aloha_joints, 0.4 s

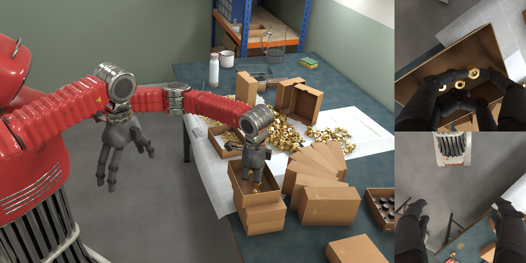R joints 134 2 -91 77 122 -98 -13, 464 85 307, 0 0 -100, 0 100 0, 126, tips 18 -74 147, 18 74 147, -18 74 147, -18 -74 147. L joints 102 38 -77 56 -103 103 119, 683 394 133, 1 11 -99, -22 97 10, 17, tips 18 39 141, 18 7 134, -18 10 125, -18 -19 97. Torso joints 277. Camera 964 -361 871, -45 69 -58, 84 54 0
[1.777, 0.657, -1.345, 0.973, -1.804, 1.800, 2.070, 0.13, 0.018, 0.039, 0.141, 0.018, 0.007, 0.134, -0.018, 0.010, 0.125, -0.018, -0.019, 0.097, 2.331, 0.030, -1.584, 1.336, 2.134, -1.703, -0.230, 1.00, 0.018, -0.074, 0.147, 0.018, 0.074, 0.147, -0.018, 0.074, 0.147, -0.018, -0.074, 0.147, 0.277]

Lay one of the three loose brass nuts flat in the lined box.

[1.863, 0.623, -1.337, 0.905, -1.801, 1.877, 2.033, 0.02, 0.018, 0.036, 0.140, 0.018, 0.012, 0.131, -0.018, 0.018, 0.117, -0.018, -0.022, 0.098, 2.331, 0.029, -1.584, 1.336, 2.134, -1.703, -0.230, 1.00, 0.018, -0.074, 0.147, 0.018, 0.074, 0.147, -0.018, 0.074, 0.147, -0.018, -0.074, 0.147, 0.277]
